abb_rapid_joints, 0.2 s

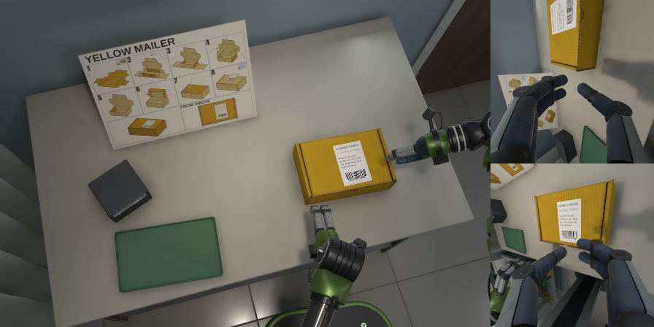R joints 10 8 86 71 -101 80, 528 -124 988, 12 52 -85, 15 -85 -50, 16, tips 0 -17 146, 12 16 146, -12 16 147. L joints -32 -22 116 -5 -83 29, 413 87 950, 78 -5 -62, -62 3 -79, 15, tips 0 16 145, 12 -15 146, -12 -16 146. Torso joints 778. Base. Camera 158 316 2144, 33 -6 -94, -14 -99 1
T_ROB_R: MoveAbsJ [10.4,8.5,85.9,71.2,-101.2,79.6], vmax, fine, tool0;
T_ROB_R: g_MoveTo 16.0;
T_ROB_R: Set_thumb [0.0,-17.1,145.6];
T_ROB_R: Set_index [11.5,15.5,146.2];
T_ROB_R: Set_middle [-11.5,16.5,147.0];
T_ROB_L: MoveAbsJ [-32.0,-22.5,116.4,-5.3,-83.3,28.6], vmax, fine, tool0;
T_ROB_L: g_MoveTo 15.1;
T_ROB_L: Set_thumb [0.0,16.4,145.1];
T_ROB_L: Set_index [11.5,-15.5,146.3];
T_ROB_L: Set_middle [-11.5,-16.2,146.2];
Set_torso [777.6];
Set_base [0.0,0.0,0.0];

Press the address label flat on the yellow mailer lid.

T_ROB_R: MoveAbsJ [12.1,9.2,85.6,71.0,-103.2,79.5], vmax, fine, tool0;
T_ROB_R: g_MoveTo 16.3;
T_ROB_R: Set_thumb [0.0,-17.4,145.1];
T_ROB_R: Set_index [11.5,16.1,146.0];
T_ROB_R: Set_middle [-11.5,16.2,147.0];
T_ROB_L: MoveAbsJ [-32.2,-22.6,116.4,-5.7,-83.3,29.0], vmax, fine, tool0;
T_ROB_L: g_MoveTo 15.6;
T_ROB_L: Set_thumb [0.0,16.2,144.8];
T_ROB_L: Set_index [11.5,-15.9,146.2];
T_ROB_L: Set_middle [-11.5,-16.3,146.1];
